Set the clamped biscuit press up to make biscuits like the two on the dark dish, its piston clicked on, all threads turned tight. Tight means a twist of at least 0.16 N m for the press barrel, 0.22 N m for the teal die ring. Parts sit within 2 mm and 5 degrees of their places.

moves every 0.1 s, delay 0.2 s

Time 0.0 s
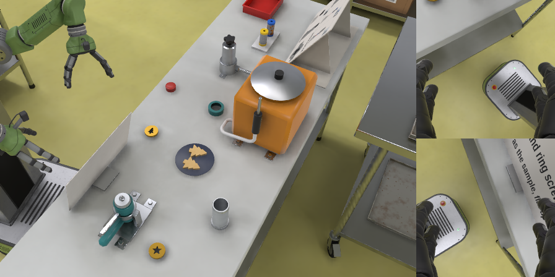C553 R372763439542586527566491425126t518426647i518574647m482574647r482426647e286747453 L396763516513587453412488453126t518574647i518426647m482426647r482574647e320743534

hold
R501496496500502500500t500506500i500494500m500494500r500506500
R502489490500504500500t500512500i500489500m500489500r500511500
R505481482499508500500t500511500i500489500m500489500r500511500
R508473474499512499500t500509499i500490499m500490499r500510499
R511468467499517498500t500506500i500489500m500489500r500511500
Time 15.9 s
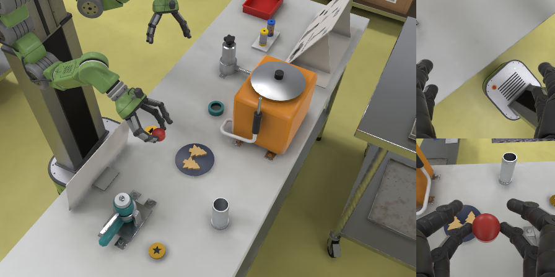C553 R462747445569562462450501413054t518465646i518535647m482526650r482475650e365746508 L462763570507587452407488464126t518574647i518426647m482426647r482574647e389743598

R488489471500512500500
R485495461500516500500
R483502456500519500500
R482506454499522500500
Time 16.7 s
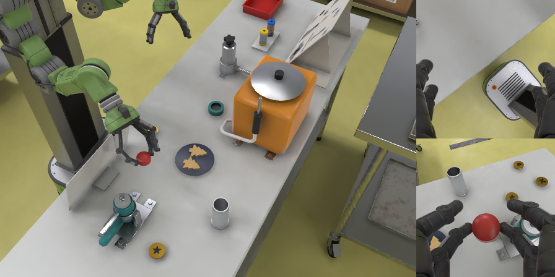C553 R452744416546562436418501443054t518465646i518535647m482526650r482475650e374744499 L462763570507587452407488464126t518574647i518426647m482426647r482574647e389743598

R483510455499521500500
R484510459499518500500
R486509465499515500500
R489506474499511500500
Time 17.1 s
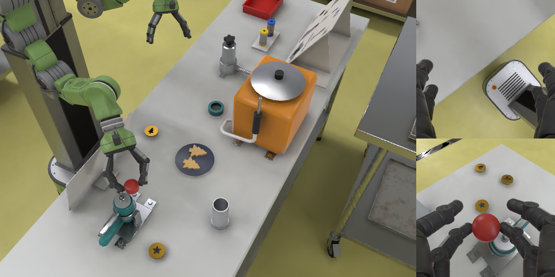C553 R444749396523562425404501472054t518465646i518535647m482526650r482475650e381742491 L462763570507587452407488464126t518574647i518426647m482426647r482574647e389743598

R492504483499507501500
R496502492
R499500498500501500500
hold
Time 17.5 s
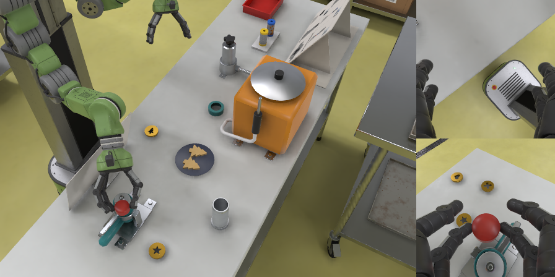C553 R440752385512561422401500485054t518465646i518535647m482526650r482475650e384741487 L462763570507587452407488464126t518574647i518426647m482426647r482574647e389743598

R499499501
R499499502
R498499509
R497499516e495507510
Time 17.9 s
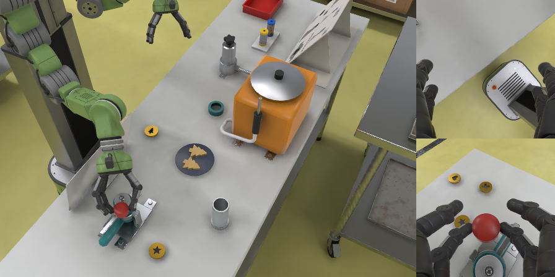C553 R440752385512562422401501486054t518465646i518535647m482526650r482475650e384741486 L462763570507587452407488464126t518574647i518426647m482426647r482574647e389743598

R495500522e492508514
R495500525e489507515
R496501522e490504513
R497502517e492503510
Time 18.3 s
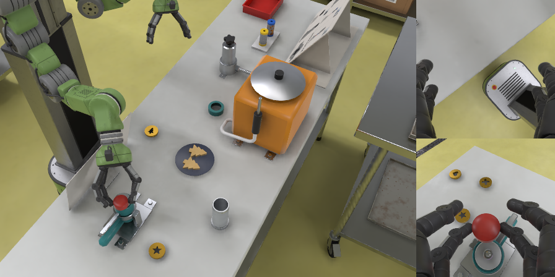C553 R439752393512561422401501485054t518465646i518535647m482526650r482475650e380744492 L462763570507587452407488464126t518574647i518426647m482426647r482574647e389743598

R497503511500500500500e494503507
R498504507e495503505
R499504504e497502502
R500504502e498501501
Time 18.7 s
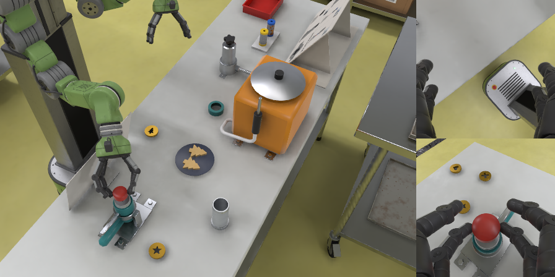C553 R438754398512561422401501485054t518465646i518535647m482526650r482475650e378745495 L462763570507587452407488464126t518574647i518426647m482426647r482574647e389743598

Re499500500
hold
hold
hold
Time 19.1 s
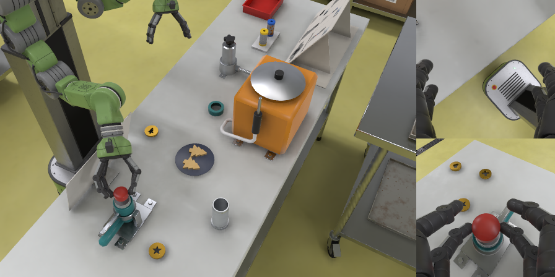C553 R438755399512561422401501485054t518465646i518535647m482526650r482475650e377745496 L462763570507587452407488464126t518574647i518426647m482426647r482574647e389743598

hold
R498500500
R498501500
R498502501
R499502501
R499502501
R499502501
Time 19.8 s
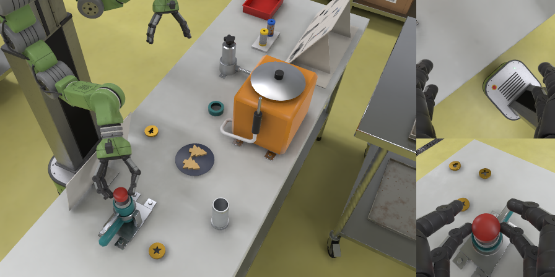C553 R438756399512561422401501485054t518465646i518535647m482526650r482475650e377745496 L462763570507587452407488464126t518574647i518426647m482426647r482574647e389743598

R499502501
R499502501
R499502501
R499502501
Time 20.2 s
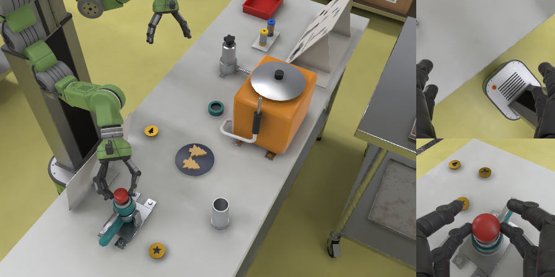C553 R438757399512561422401501485054t518465646i518535647m482526650r482475650e377745496 L462763570507587452407488464126t518574647i518426647m482426647r482574647e389743598

hold
R499500501
hold
hold
Rm500494499r500506499
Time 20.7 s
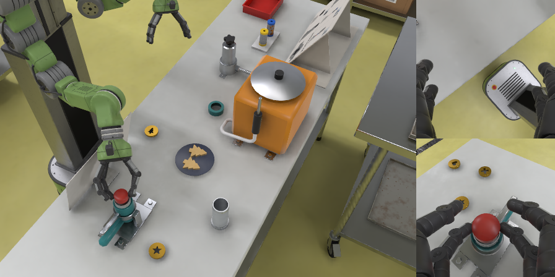C553 R437758399512561422401501485054t518465646i518535647m482526650r482474651e376746496 L462763570507587452407488464126t518574647i518426647m482426647r482574647e389743598

Rm500499500r500501500
Rt500499500i500501500m500501500r500499500
Rt500498500i500502500m500502500r500498500
Rt500497500i500503500m500502499r500498499
Rt500496500i500504500m500503499r500497499
Rt500496500i500504500m500505498r500496498
Rt500498500i500502500m500507497r500494497
Rt500501500i500499500m500507497r500492497
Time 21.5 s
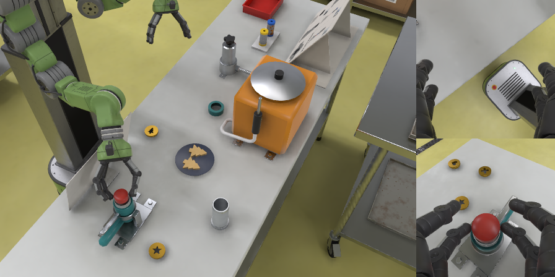C553 R437758399512561422401501485062t518460646i518538646m482530649r482470650e376746497 L462763570507587452407488464126t518574647i518426647m482426647r482574647e389743598

Rt500503500i500497500m500504498r500495498
R499498500t500504500i500496500
R500492500t500504500
R502485501r500501500
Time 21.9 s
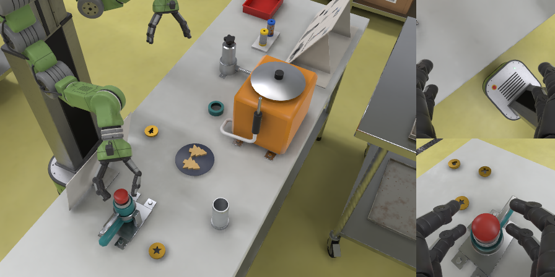C553 R437758399512561422401501485058t518462646i518537647m482535646r482464647e377746496 L462763570507587452407488464126t518574647i518426647m482426647r482574647e389743598

R511483501
R519487501
R520496501
R515504501
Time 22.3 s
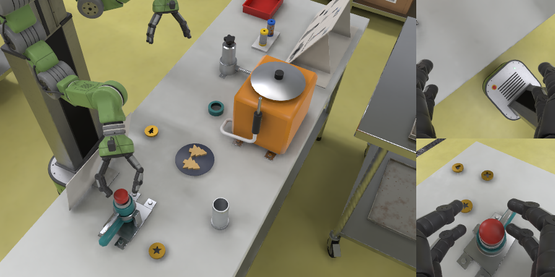C553 R442752399512561422401501485055t518465646i518535647m482536646r482465647e381744494 L462763570507587452407488464126t518574647i518426647m482426647r482574647e389743598

R507508501
R501508501
R499509501m500499500
R498512501
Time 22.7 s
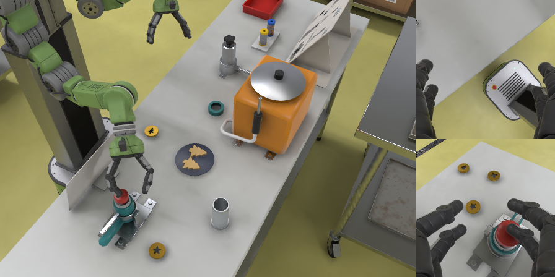C553 R446754399512561422401501485054t518465646i518535647m482536646r482465647e383743493 L462763570507587452407488464126t518574647i518426647m482426647r482574647e389743598

R499514501m500499501
R500515501
hold
R499515501
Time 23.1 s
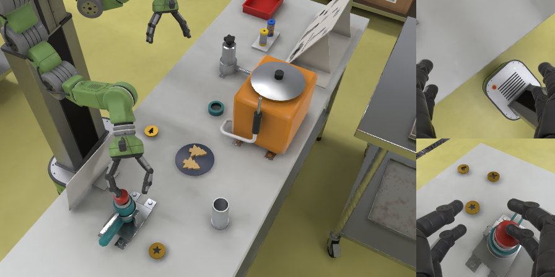C553 R446754399512560421401500485054t518465646i518535647m482536646r482465647e383743493 L462763571507587451407488464126t518574647i518426647m482426647r482574647e389743598

Rm500498502
hold
R499513501t500497500i500503500m500502502r500497500
R499506500
R501498500503499498500m500503501
R508486499504494499500m500503501
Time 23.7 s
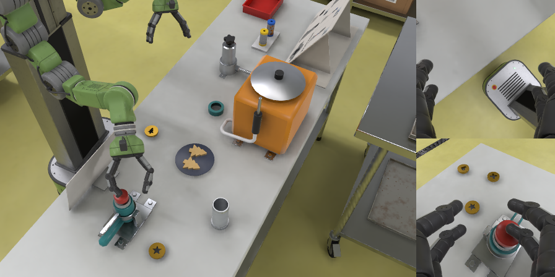C553 R446754399511560421401499485058t518463646i518537647m482536647r482463647e383743493 L462763571507587451407488464126t518574647i518426647m482426647r482574647e389743598

R518477498505487501500
R532482498506480502500m500501499
R543493498506474503500m500500499
R547501497505470503500
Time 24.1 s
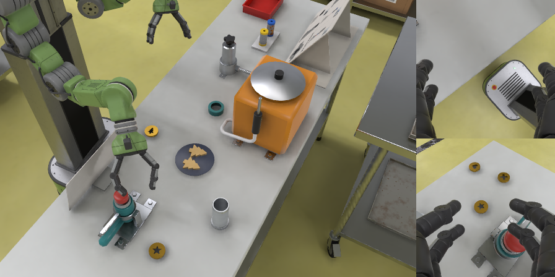C553 R455748398524566429405499468060t518462646i518538646m482538648r482462647e387739488 L462763570507587452407488464126t518574647i518426647m482426647r482574647e389743598

R548505496505468502500
R547508496503467500500
R546508497502467499500
R546510497501467498500
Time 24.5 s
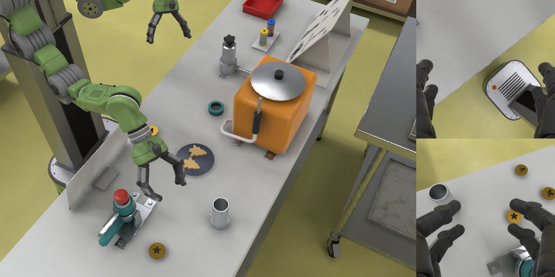C553 R477750397549572450429498429060t518462646i518538646m482538647r482462647e394733479 L462763570507587452407488464126t518574647i518426647m482426647r482574647e389743598

R547510496500468496500
R544510496499473495500
R539508497498478495500
R529506499498484496500
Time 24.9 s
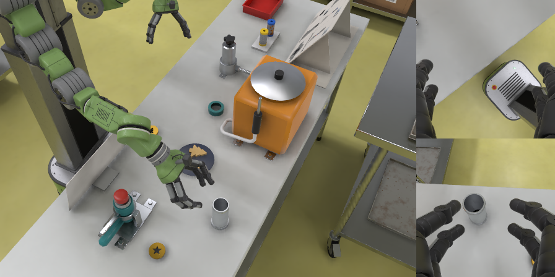C553 R497755396568570477467501406060t518462646i518538646m482538647r482462647e403725466 L462763570507587452407488464126t518574647i518426647m482426647r482574647e389743598

R518504500499490497500
R508502501
hold
hold
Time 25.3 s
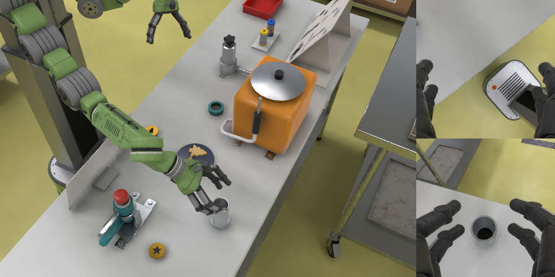C553 R507757396573567487483500402060t518462646i518538646m482538647r482462647e408718460 L462763570507587452407488464126t518574647i518426647m482426647r482574647e389743598

hold
R503507502
R506515503
R505522503
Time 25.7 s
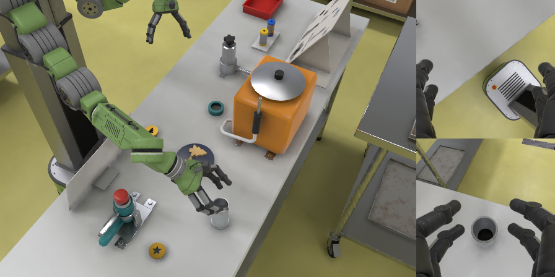C553 R507758396574566487482500402060t518462646i518538646m482538647r482462647e408718460 L462763570507587452407488464126t518574647i518426647m482426647r482574647e389743598

R502524502
R500521501
R500517501
R499512501
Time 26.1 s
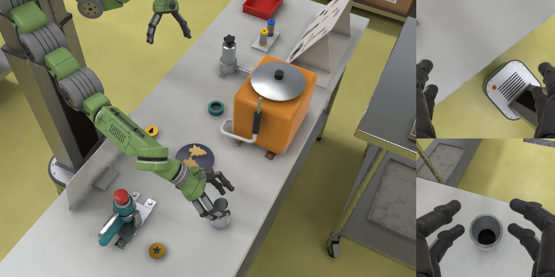C553 R509768396573567487483500402060t518462646i518538646m482538647r482462647e410718460 L462763570507587452407488464126t518574647i518426647m482426647r482574647e389743598

R499508502
R499503502
hold
R499499501
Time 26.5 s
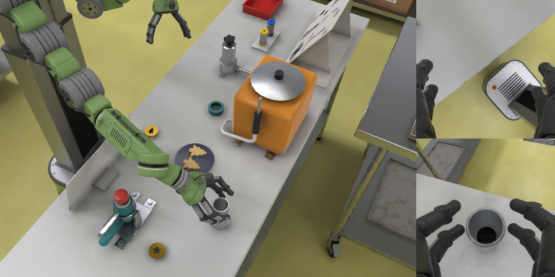C553 R509772396574567487482500402060t518462646i518538646m482538647r482462647e410718460 L462763570507587452407488464126t518574647i518426647m482426647r482574647e389743598

hold
Rm500491500r500508500
Rm500492502r500508502
Rm500493502
Rm500492502r500508502
Rm500490500r500510500
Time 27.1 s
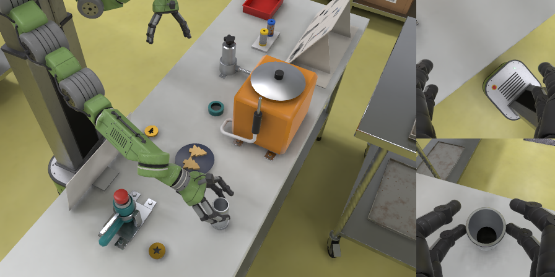C553 R509772396574567487482500402060t518462646i518538646m482532648r482468648e410718460 L462763570507587452407488464126t518574647i518426647m482426647r482574647e389743598

Rm500489500r500510500
Rm500488499r500511500
Rr500511499
hold
Rr500512498
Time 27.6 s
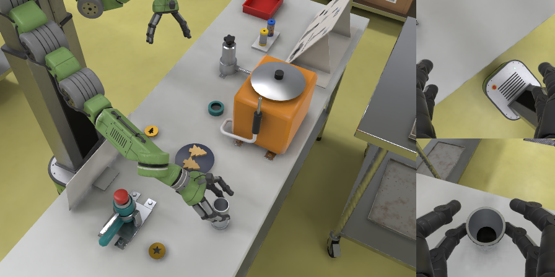C553 R509772396574566487482500402060t518462646i518538646m482529650r482470650e410718460 L462763570507587452407488464126t518574647i518426647m482426647r482574647e389743598

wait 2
R499491501
R496481501500502500500
R485471499499506499500
R472466498499509500500e480522514
